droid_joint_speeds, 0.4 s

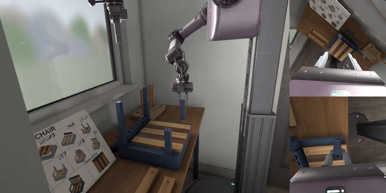R joints 60 18 -109 105 -70 -35 93, 262 -28 211, -1 0 -100, -99 14 1, 28. L joints 135 38 -129 98 -78 33 -14, 503 239 577, 0 -1 -100, 43 -90 1, 63. Torso joints 945. Base. Camera 190 931 546, 29 -91 -29, -96 -28 -7

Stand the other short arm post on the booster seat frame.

[-0.01, -0.02, -0.02, -0.03, 0.01, -0.03, 0.00, 1.00, 0.00, 0.00, 0.00, 0.00, 0.00, 0.00, 0.00, 0.42, 0.000, 0.000, 0.000, 0.000]
